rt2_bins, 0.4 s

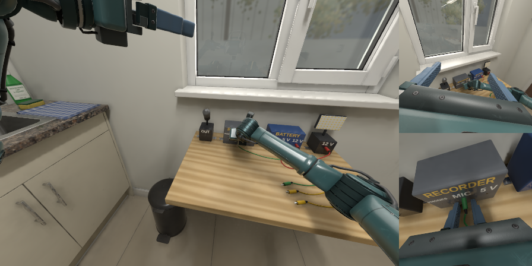R 697 -212 48, 71 -16 -69, -23 -97 -1, 26. L 446 54 468, 70 -71 -11, -72 -68 -18, 110. Base. Camera 120 -2 424, 86 -2 -50, -2 -100 0

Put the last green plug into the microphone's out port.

0 124 128 135 128 128 128 196 128 128 128 128 128 128 0 128 128 128
